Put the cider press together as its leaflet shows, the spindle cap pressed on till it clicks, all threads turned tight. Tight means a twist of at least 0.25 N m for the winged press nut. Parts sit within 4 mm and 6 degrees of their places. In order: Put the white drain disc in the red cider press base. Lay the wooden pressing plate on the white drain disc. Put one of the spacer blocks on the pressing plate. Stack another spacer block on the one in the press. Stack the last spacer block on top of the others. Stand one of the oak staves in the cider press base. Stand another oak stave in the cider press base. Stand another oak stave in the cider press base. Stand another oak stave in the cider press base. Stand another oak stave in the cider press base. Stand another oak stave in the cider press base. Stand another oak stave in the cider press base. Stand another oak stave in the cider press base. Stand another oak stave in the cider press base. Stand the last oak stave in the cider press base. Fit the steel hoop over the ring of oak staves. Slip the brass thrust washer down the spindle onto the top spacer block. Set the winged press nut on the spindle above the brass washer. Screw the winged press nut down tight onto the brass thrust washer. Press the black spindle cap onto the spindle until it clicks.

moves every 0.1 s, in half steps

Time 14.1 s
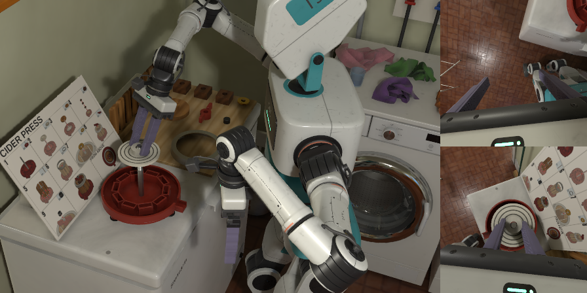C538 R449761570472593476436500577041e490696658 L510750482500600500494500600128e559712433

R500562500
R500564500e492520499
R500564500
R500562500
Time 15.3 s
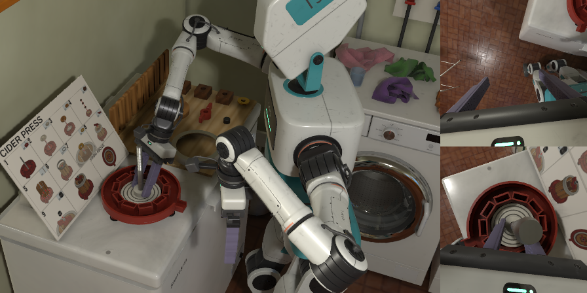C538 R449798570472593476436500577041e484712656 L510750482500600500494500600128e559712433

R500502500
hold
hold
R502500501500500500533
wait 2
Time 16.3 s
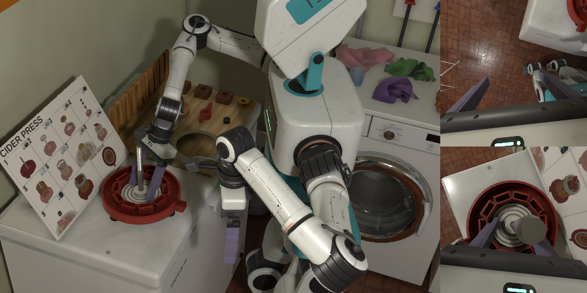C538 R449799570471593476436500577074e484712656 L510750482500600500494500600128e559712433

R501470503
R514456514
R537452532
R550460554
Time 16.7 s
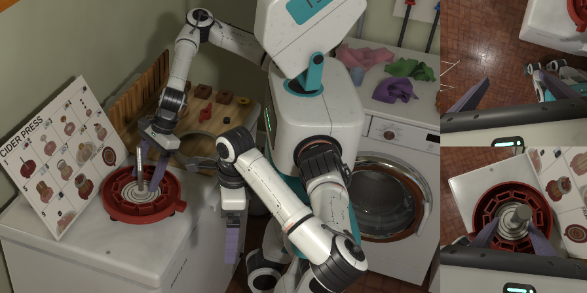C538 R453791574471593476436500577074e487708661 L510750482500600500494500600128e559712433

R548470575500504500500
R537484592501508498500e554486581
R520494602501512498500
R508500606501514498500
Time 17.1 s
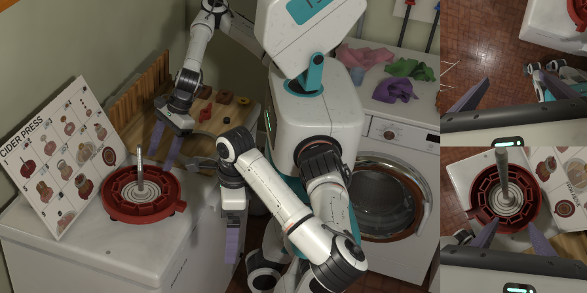C538 R460786592470593477440500580074e498705678 L510750482500600500494500600128e559712433

R503502608503514499500
R501500608503514499500
R504500607501514498500
R504502607501514498500e583524556
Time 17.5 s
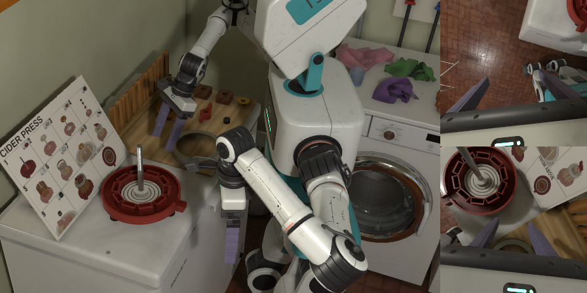C538 R461786616468593481449500586074e515711695 L510750482500600500494500600128e559712433

R504502607503514499500e585526550
R502500604502514501500e587530542
R502500606502514501500
R502500606502514501500
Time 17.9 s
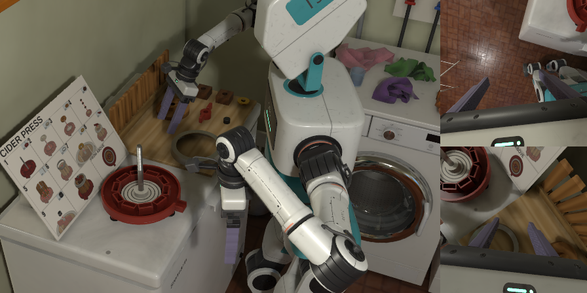C538 R462786639466593484458500591074e535718705 L510750482500600500494500600128e559712433

R502500606500514500500
R502500606500514500500
R504502607502514501500
R502508604502514501500
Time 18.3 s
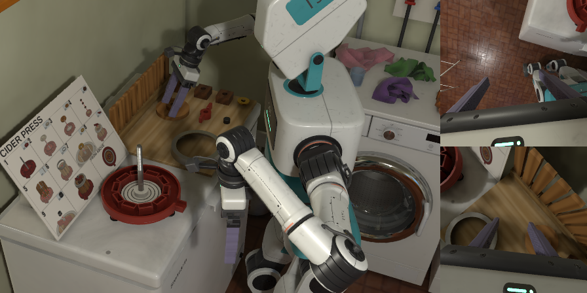C538 R462786662464593487467500594074e551726708 L510750482500600500494500600128e559712433

R502516600502512501500
R502522593502508501500
R501530584e527516498
R502532567500504500500e520516497
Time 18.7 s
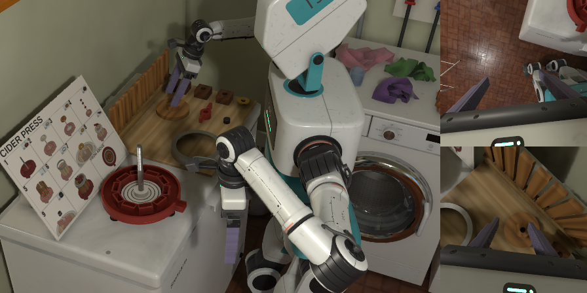C538 R463791682464593490473500596074e560730708 L510750482500600500494500600128e559712433

R501526548
R500516528
R502508511
hold
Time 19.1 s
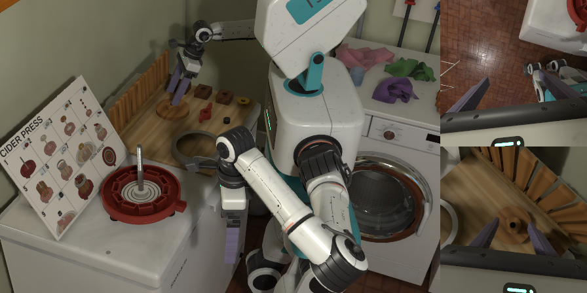C538 R463795689463593490474500597074e562731707 L510750482500600500494500600128e559712433

hold
hold
R501518498
R501538498
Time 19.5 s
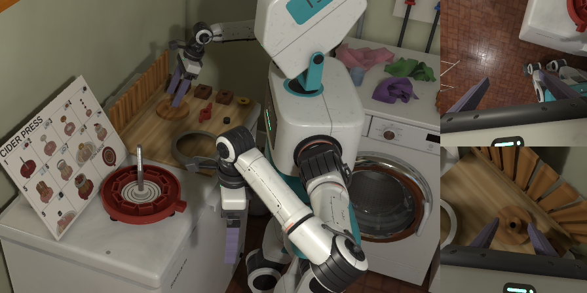C538 R463798689463593490474500597074e562731708 L510750482500600500494500600128e559712433

R500542500501500498500
R500534500
R502520501
hold
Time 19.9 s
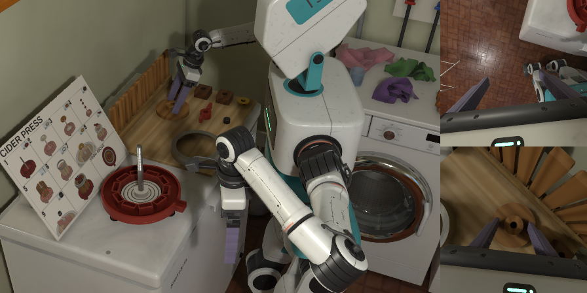C538 R463804689464593491474500597074e561730708 L510750482500600500494500600128e559712433

R500500500
hold
R500500500500500500460
R500500500500500500460
R500500500500500500460
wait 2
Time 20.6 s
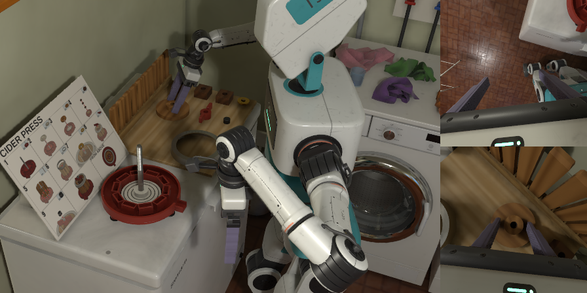C538 R463804689464593491474500597057e561730708 L510750482500600500494500600128e559712433

R500500500500500500460
R500500500500500500490
R500500500500500500490
R500496500500500500490
R500478500
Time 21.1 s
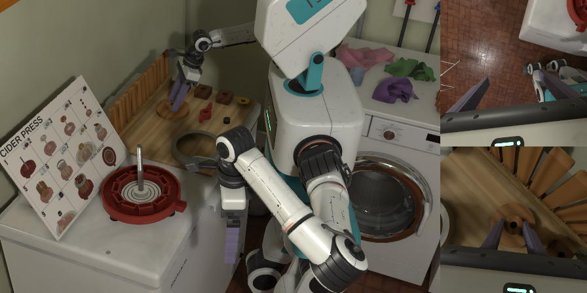C538 R463803689464593491474500597047e561730708 L510750482500600500494500600128e559712433

R499456497
R498432484500498500500
R497418469500496500500e489500500
R492424443500492500500e476496501
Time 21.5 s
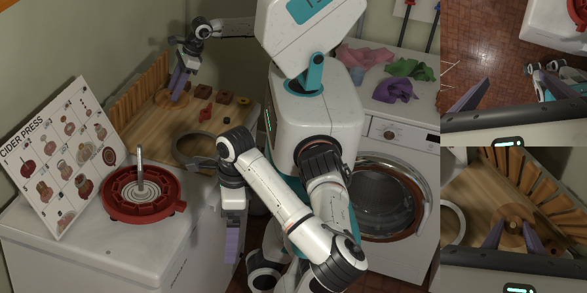C538 R463788684464593490472500596047e561730708 L510750482500600500494500600128e559712433

R489440418500490500500
R490450406500488500500
R488454403500486500500
R488456403500486500500
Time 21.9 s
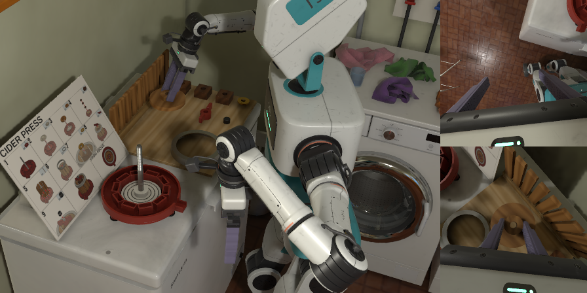C538 R460777664465593487463499593047e551725708 L510750482500600500494500600128e559712433

R488458403498488499500
R488456403498488499500
R488456403498486499500
R488456403500486500500e432446476
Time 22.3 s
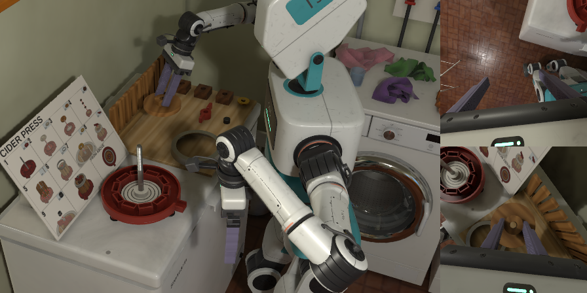C538 R458768643467593484455500589047e536717705 L510750482500600500494500600128e559712433

R488456405500488500500
R488454405499488502500
R488456403497488501500
R488456403497486501500
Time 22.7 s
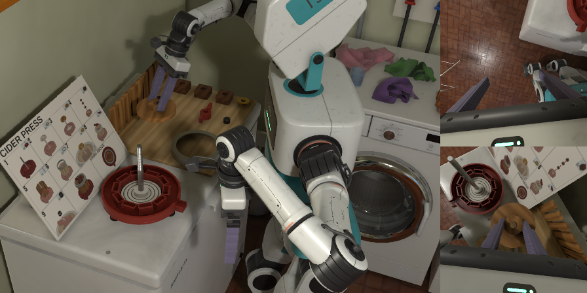C538 R455758622469593481447499585047e521705697 L510750482500600500494500600128e559712433

R488456403500486500500e441448447
R488456403499488502500e446448440
R488456405499488502500
R490464406497490501500
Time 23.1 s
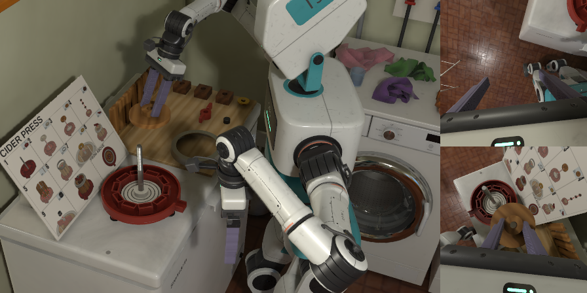C538 R453749601471593478439499579047e509694684 L510750482500600500494500600128e559712433

R489474408497490501500
R489486412
R490494415499496502500e462476432
R491502419e468480434
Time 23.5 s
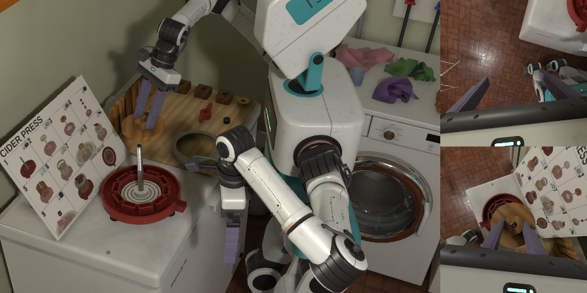C538 R450747582471593477436499577047e499689669 L510750482500600500494500600128e559712433

R490508425e471488437
R493510441e478494451
R494506459
R496502481
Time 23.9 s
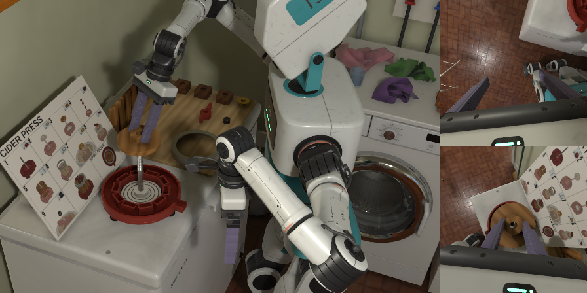C538 R449749570471593477436499577047e494687657 L510750482500600500494500600128e559712433

hold
R500498500
hold
R500500500
R500510500
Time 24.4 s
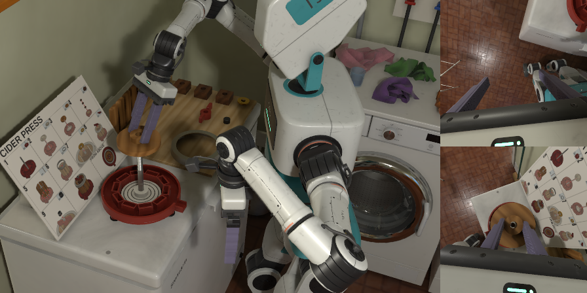C538 R449748570471593476436499577047e494687657 L510750482500600500494500600128e559712433

R500522500
R500526500
R502528501
R502540501
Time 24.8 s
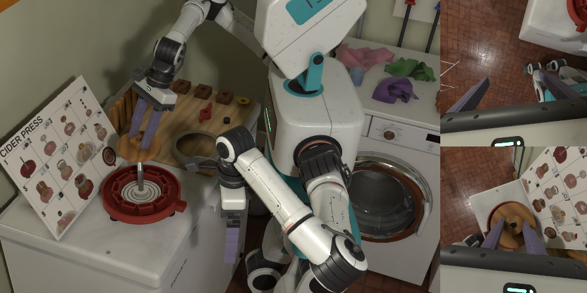C538 R449754570471593476436499577047e493689657 L510750482500600500494500600128e559712433

R500554500
R499562502
R500564500
R500566500
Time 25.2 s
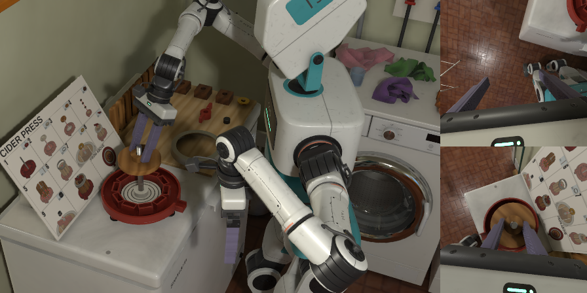C538 R449767570471593477436499577047e490694657 L510750482500600500494500600128e559712433

R500564500e489522496
R500564500e490520494
R502564501e490522494
R502562501
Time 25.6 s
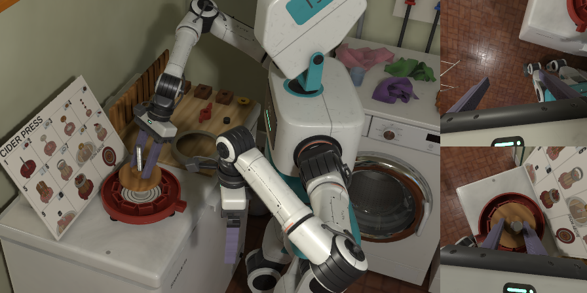C538 R449781570471593477436499577047e488699656 L510750482500600500494500600128e559712433

R500556500
R500540500
R500524500
hold
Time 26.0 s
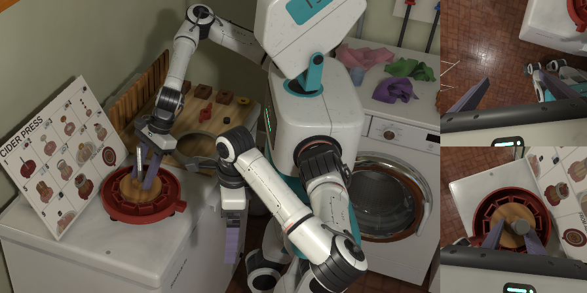C538 R449791570471593476436499577047e486704655 L510750482500600500494500600128e559712433

R500502500
hold
hold
R500500500500500500527
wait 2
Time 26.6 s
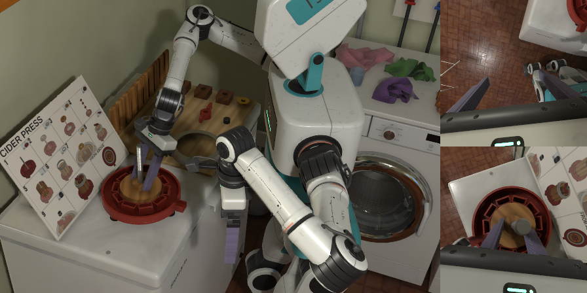C538 R449791570471593476436499577057e486704655 L510750482500600500494500600128e559712433

hold
hold
hold
R503490503
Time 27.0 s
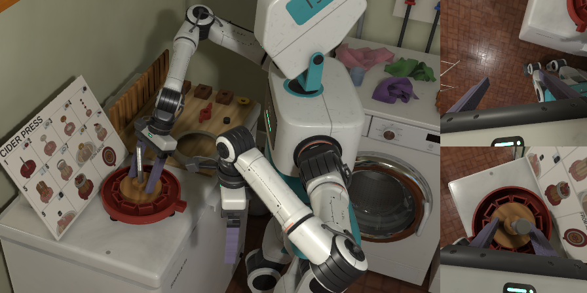C538 R449791570471593476436499577074e486704655 L510750482500600500494500600128e559712433

R510472508
R525462523
R551466546501502498500
R562476567500506496500
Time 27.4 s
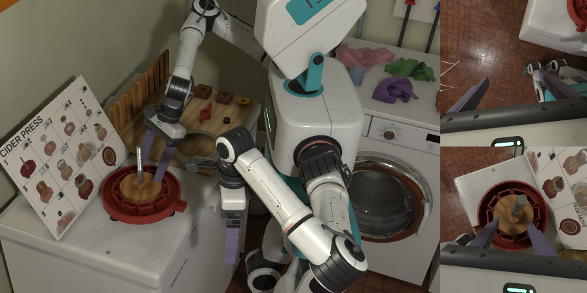C538 R457784577471593477437500577074e490700662 L510750482500600500494500600128e559712433

R558488583498512493500e549490579
R552498593500516489500e555498584
R545504599501522487500e560510583
R542506602501524486500e566516579
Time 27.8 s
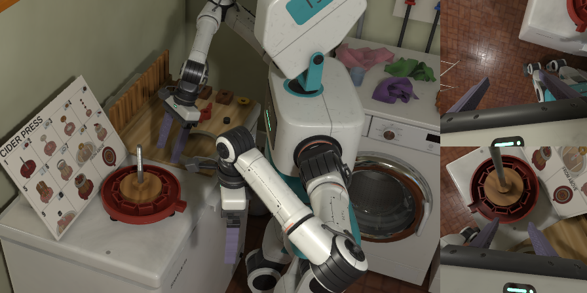C538 R467783598474594479448505585074e501700680 L510750482500600500494500600128e559712433

R539506603501526486500e573520578
R539506603501526486500e579528574
R539508603501524486500e585534568
R539508603503524486500
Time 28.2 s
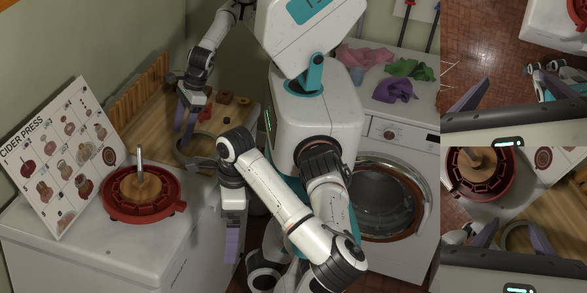C538 R476784620480597483465509593074e519706696 L510750482500600500494500600128e559712433

R541506604503526486500
R541506604502526488500
R541506604504526489500
R539506603505526487500
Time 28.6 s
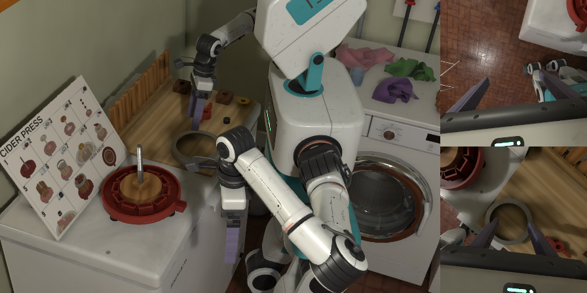C538 R484785642485598488484510598074e541719706 L510750482500600500494500600128e559712433

R539506603505526487500
R538506605504526489500
R540506606506526490500e579558496
R540506606506526490500e566552489
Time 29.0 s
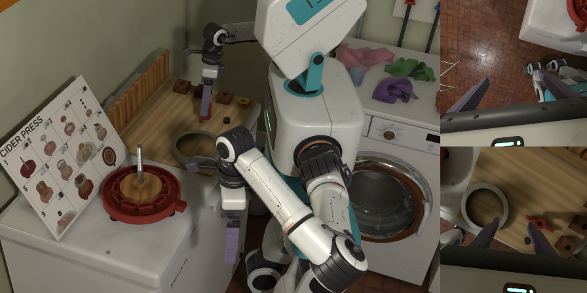C538 R493786664491599492504508600074e560733707 L510750482500600500494500600128e559712433

R538506605506528490500e561542487
R539506603506528490500e558522488
R541508604506526490500e549502489
R540512601506522490500e550488492
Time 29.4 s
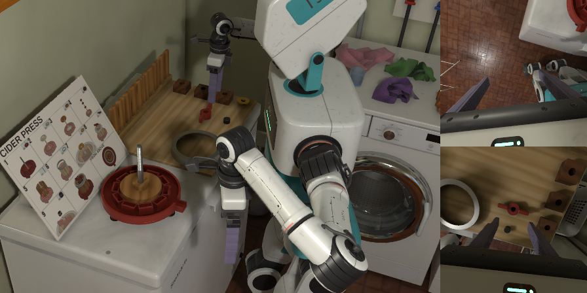C538 R501788686496600496524505597074e573739705 L510750482500600500494500600128e559712433

R537518598507520492500e544482491
R535524593507516494500
R531532585504510495500
R524534570503506497500
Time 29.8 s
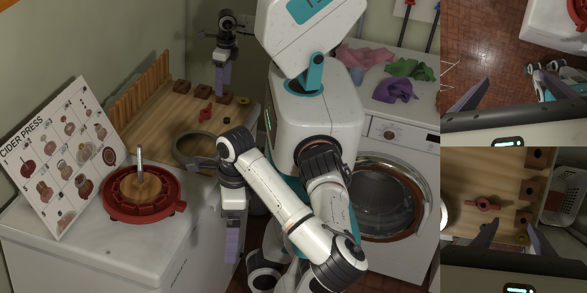C538 R508793705500600499533501594074e582737703 L510750482500600500494500600128e559712433

R518528548
R511516528
R505506510502500501500e508508497
hold
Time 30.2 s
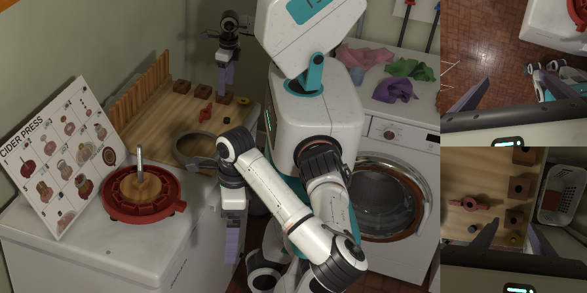C538 R510796710500600500534500594074e584737702 L510750482500600500494500600128e559712433

hold
R500500500
R500512500
R500530500
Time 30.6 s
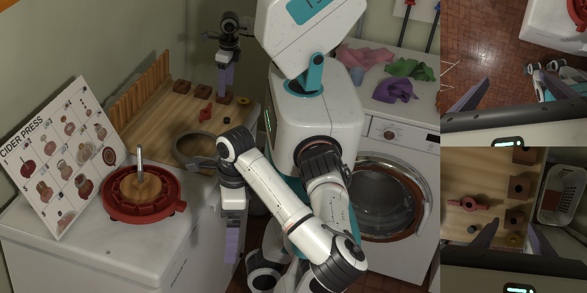C538 R510798710500600500534500594074e584737702 L510750482500600500494500600128e559712433

R500540500
R500540500
R500528500
Re501508498
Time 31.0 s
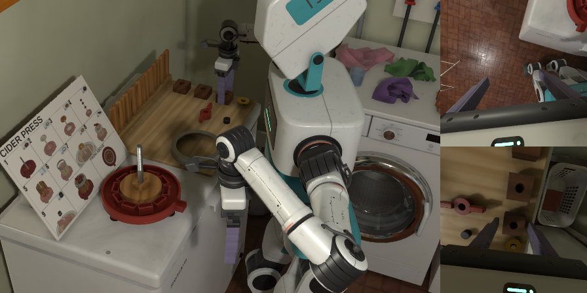C538 R510805710500600500534500594074e585737702 L510750482500600500494500600128e559712433

R500502500
hold
hold
R500500500500502500460
R500500500500502500460
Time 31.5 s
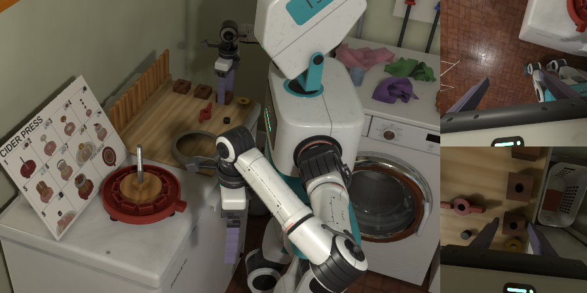C538 R510805710500600500535500594074e585738701 L510750482500600500494500600128e559712433

R500500500500500500460
hold
hold
R500500500500500500460
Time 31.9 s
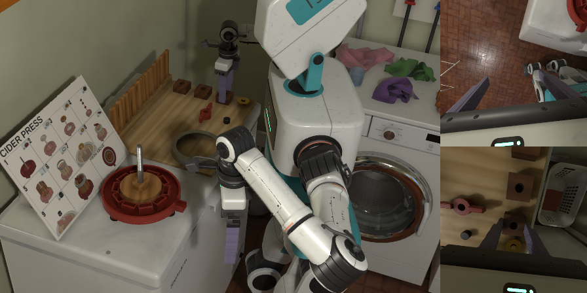C538 R510805710500600500534500594051e585738701 L510750482500600500494500600128e559712433

R500500500500500500490
R500500500500500500490
R500488500500500500490
R500466500
R497442490500496500500
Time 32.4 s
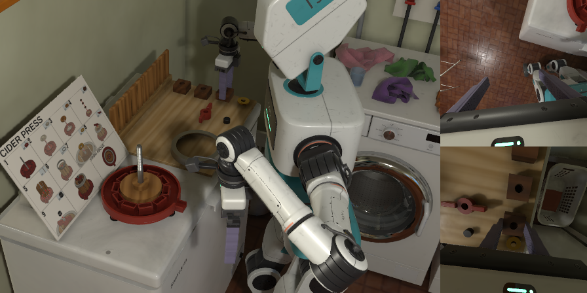C538 R510801709500600500534500594051e585738701 L510750482500600500494500600128e559712433

R490424477500492500500
R478424453500484500500
R468442427501474498500
R461458412499468497500
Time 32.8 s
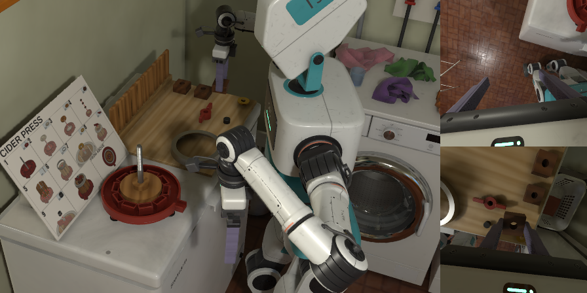C538 R505786697500600501520499598051e580734704 L510750482500600500494500600128e559712433

R459464407498466499500
R458466404498464499500
R458468404498464499500
R457468406497466501500
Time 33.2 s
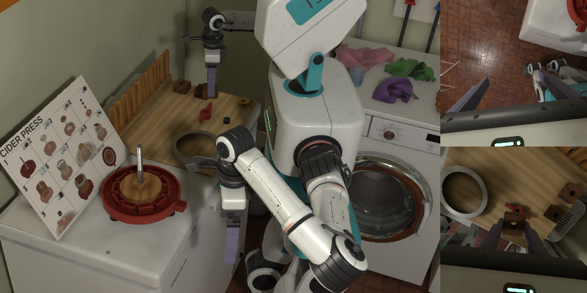C538 R496779677501600501493499600051e564728708 L510750482500600500494500600128e559712433

R460466405497466501500
R460466405500466500500
R457468406500466500500
R457468406497466501500e404454477
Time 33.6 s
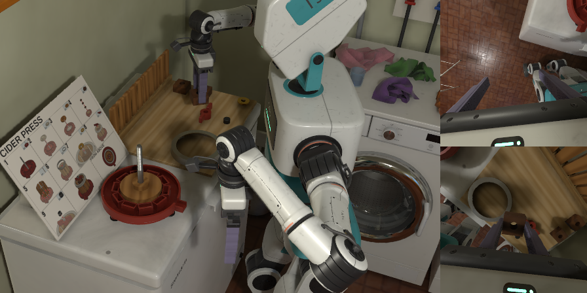C538 R487772656500600501468499595051e542721707 L510750482500600500494500600128e559712433

R459466407497466501500e405450469
R459464407497466501500
R460468405498466499500
R457468406500466500500
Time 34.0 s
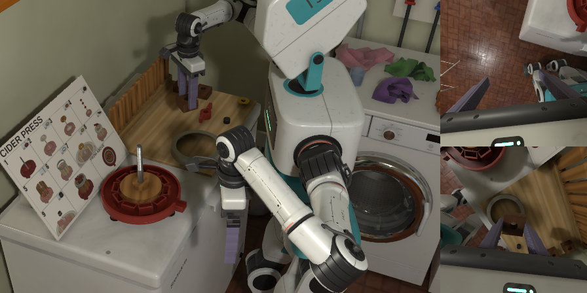C538 R478764635501600501444500583051e521711698 L510750482500600500494500600128e559712433

R457466406499466502500
R458466404497466501500e425462432
R460466405497466501500e432462426
R459466407499466502500
